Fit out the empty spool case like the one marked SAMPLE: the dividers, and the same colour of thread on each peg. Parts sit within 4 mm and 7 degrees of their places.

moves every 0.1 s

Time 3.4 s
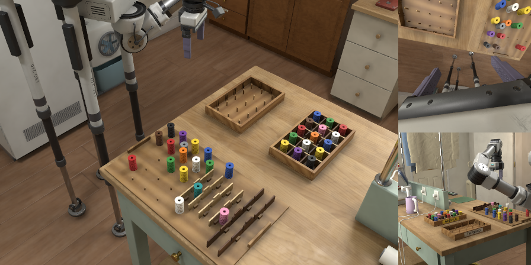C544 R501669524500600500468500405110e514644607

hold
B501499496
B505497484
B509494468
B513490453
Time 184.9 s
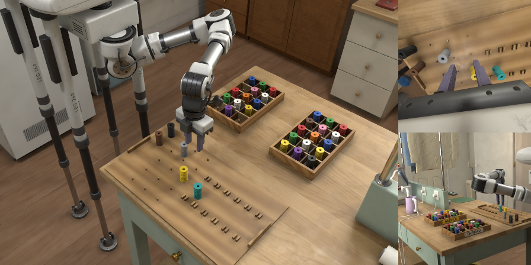C544 R500721463499600500574500432038e523665550

R479505458
R486512472
R493516486
R498512496
hold
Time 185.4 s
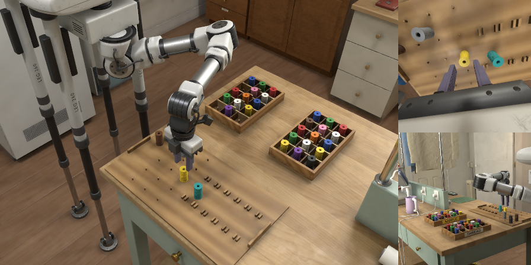C544 R493727450499600500574500432038e524666535

hold
hold
R501507501
R500515502
R500519502
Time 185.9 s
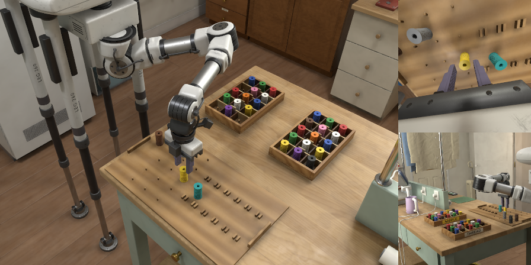C544 R493731450499600499574500432038e524667535

R500517500
R500511500
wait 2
R500499500500500500462
hold
R500500500
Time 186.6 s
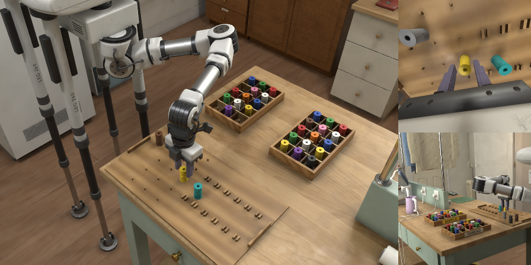C544 R493734450499600499574500432038e525669535

hold
hold
hold
R500498500
R500490500
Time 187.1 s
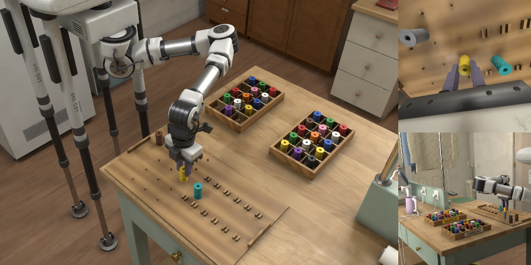C544 R493734450499600499574500432025e525669535

R500479500
R500466500
R501456501
R504455510
R507461522
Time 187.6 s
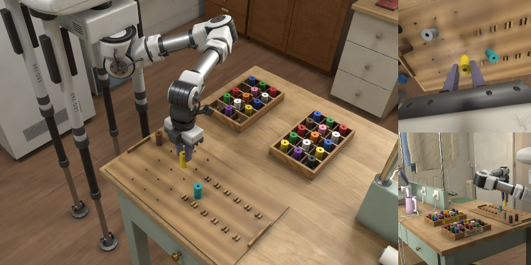C544 R494716452499600499574500432025e523661538

R512475537
R516490547
R519499552
R519501552
R518502553
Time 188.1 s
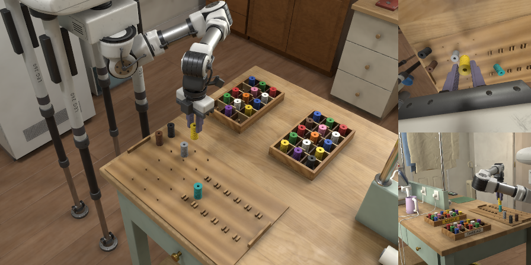C544 R503710476500600499574500432025e519662564

R518502553
R518502553501500500500
R519501552
R519501552e466500549
R518501553e461496547
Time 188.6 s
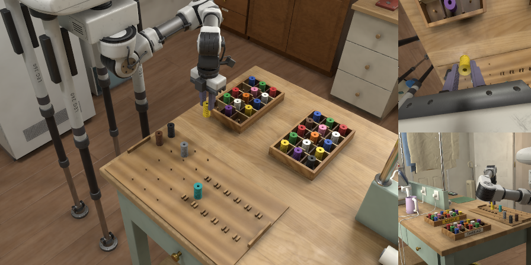C544 R512711504500600499574500432025e506668592

R518501553e462502542
R518502552e460500538
R518509548e462502533
R515515542
R509520527
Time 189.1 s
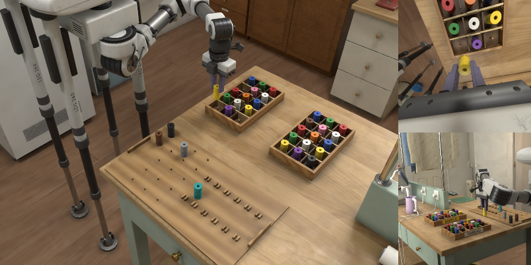C544 R521714530500600499574500432025e487671612

R504521513
R501514503
hold
hold
R500500500
R500502500
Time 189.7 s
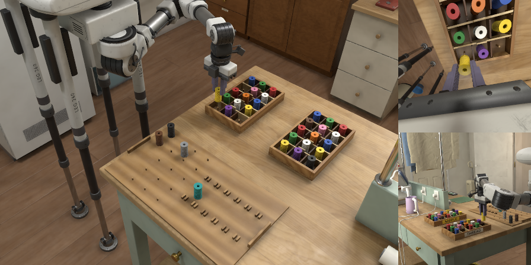C544 R522720533500600500574500432025e485674614

R500509501
R501516501500501500500
R500520501
R500519501
R500516501
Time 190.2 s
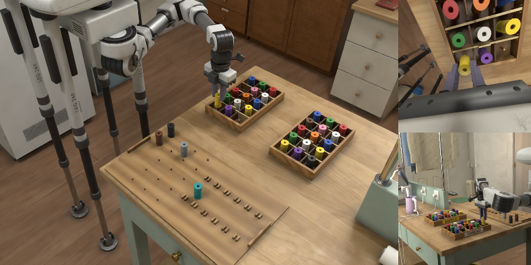C544 R523728533500600500573500432025e485678615

R500514500
R500514500
R500514500
R500509500
hold
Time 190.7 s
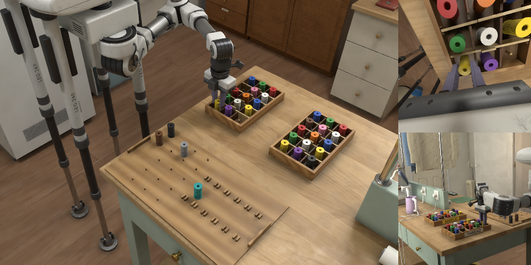C544 R523734533500600500573500432025e485682615

hold
R500501500500500500510
hold
hold
hold
hold
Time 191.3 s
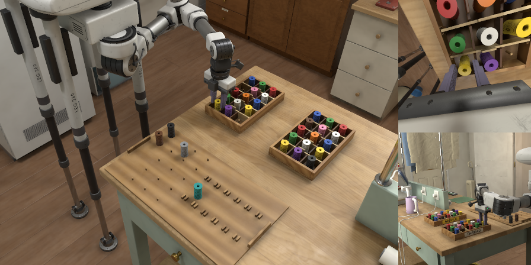C544 R523735533500600500573500432035e485682615

hold
R500495500
R500487500
R500476500
R500466500
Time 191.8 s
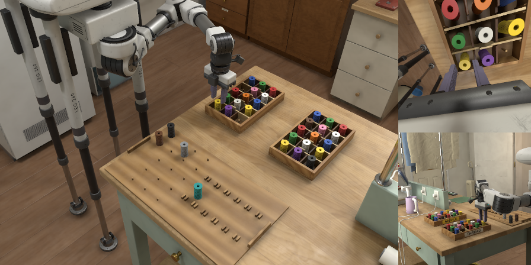C544 R523727534500600500573500432035e485679615

R500465499
R500472499
R500482500
hold
R500499500
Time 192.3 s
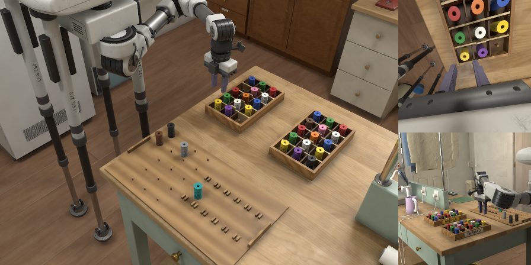C544 R523717534500600500573500432035e484673614

hold
hold
R500500500 B495501500
B483502500
B467504501
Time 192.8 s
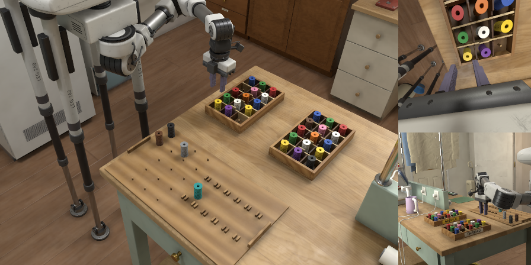C544 R520717536500600500573500432035e483673616

B456505501
B454505500
B462504500
B477502500
hold
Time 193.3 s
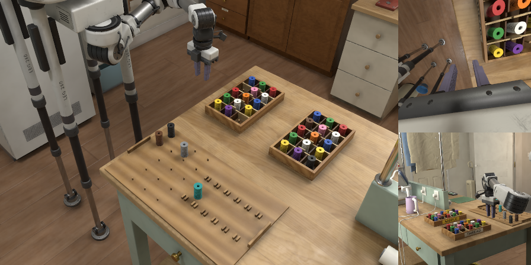C544 R507717552500600500573500432035e470673631

R502501498500500500500
R501501499
hold
hold
hold
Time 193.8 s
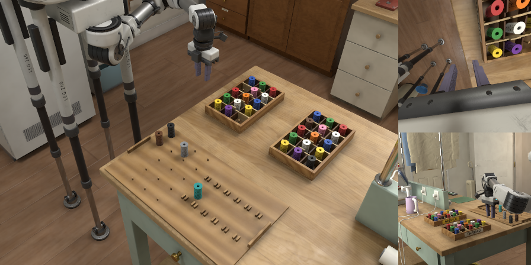C544 R508717551500600500573500432035e470673631

hold
R495501492
R489501483
R483502471
R478503462
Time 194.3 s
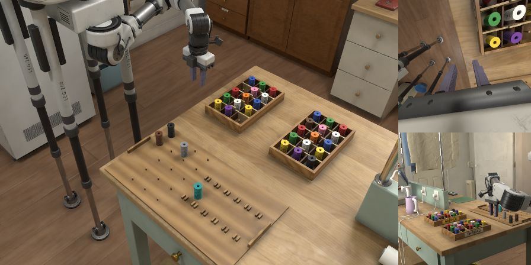C544 R503718542500600500573500432035e474671628

R474504457
R472504456500500500503
R473504455
R473504455
R473504455
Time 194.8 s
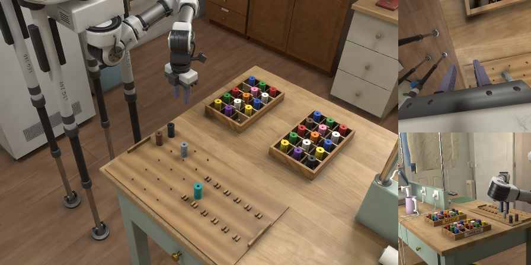C544 R488720518501600500573500432038e490664611

R472503455
R472503455500499501500
R473504456e527500445
R474506457e525507444
R477509461
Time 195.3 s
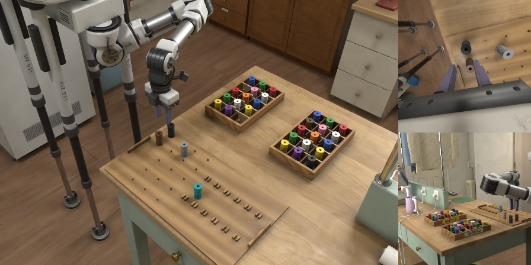C544 R474722495500600501574501433038e504661582

R484514473
R492517487
R498511496
R500504500
hold
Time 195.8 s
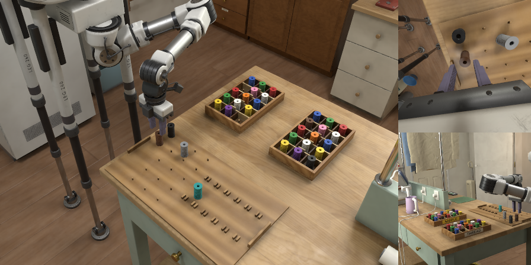C544 R471728490499600500574501433038e507662572

hold
hold
hold
R500500499
hold
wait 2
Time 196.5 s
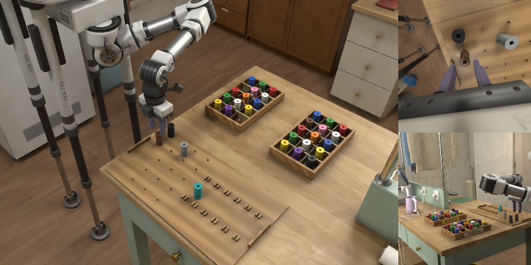C544 R471728490499600500574501433038e507662572

R501506501500500499500
R503513501500500498500
R502517501
R501516501
R500510500
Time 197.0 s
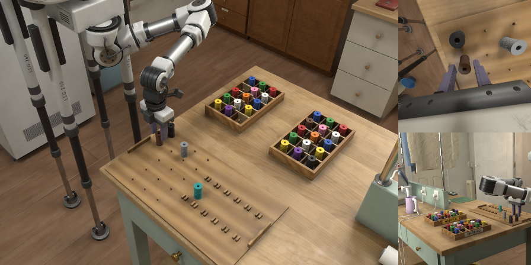C544 R471734490501600500574499432038e507664571

R500504500
hold
R500500500499500500462
hold
hold
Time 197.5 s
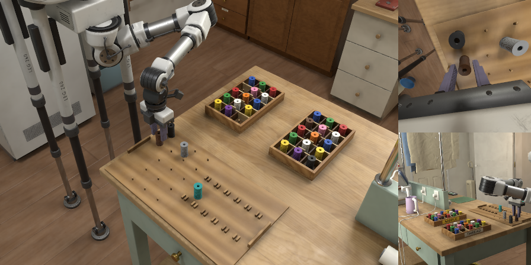C544 R471735490501600499574499432028e508664572

hold
hold
hold
R500498500
R500490500
R500480500
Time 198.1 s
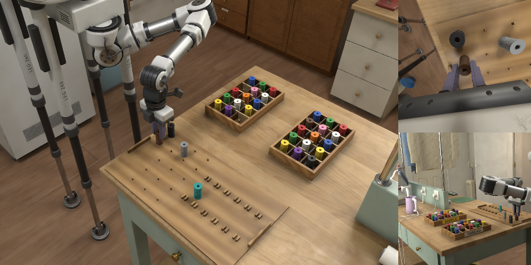C544 R471732490501600499574499432025e507664572

R500468500
R501459501
R506456505
R514459512
R525473523
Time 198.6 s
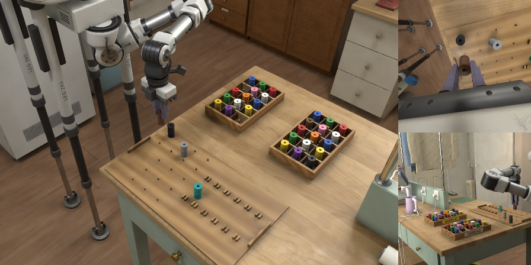C544 R475711494501600499574498432025e503657578

R535488531
R539498536
R540501537501501500500
R540501536
R540501536
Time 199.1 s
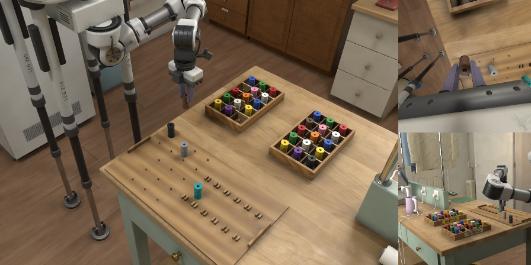C544 R496710512501600500573499432025e497665600

R539501536
R539502536e481504528
R540502536e478494526
R540501537e481498522
R540500536e486506518
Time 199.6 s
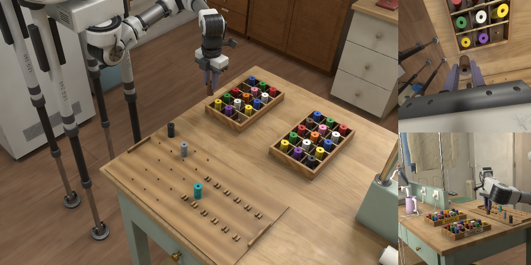C544 R517711532501600500573499432025e488667614

R540501536e490509514
R539501536e490505512
R539501536e488491509
R539501536e490490506
R539501536e496498503
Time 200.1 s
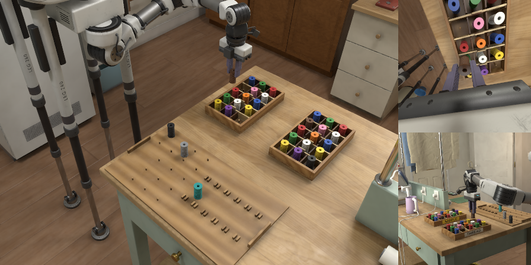C544 R538711551500600500573499432025e482667620

R536508533e500506502
R531516528e502511502
R520521517
R509521507
R502513501
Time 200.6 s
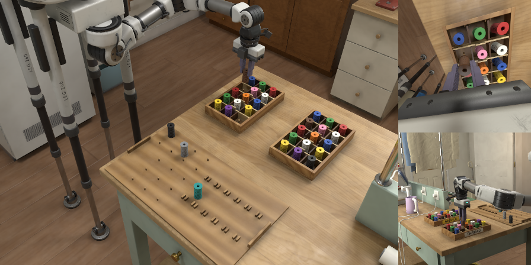C544 R549720561501600500573499432025e483672621

hold
hold
hold
R499506500
R498513501
R498518501499500500500
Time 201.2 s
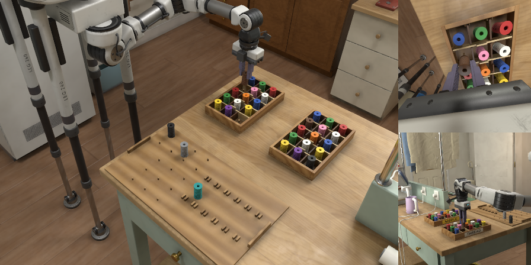C544 R549723561501600500573499432025e483674622

R498519501
R498516500
R499512500
R500510500
R500511501
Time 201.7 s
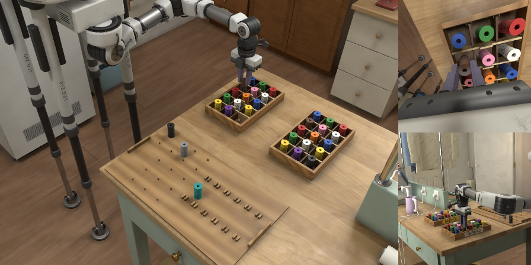C544 R548731561501600499573499432025e482678623

R500513500
R500512500
hold
R500502500
hold
hold
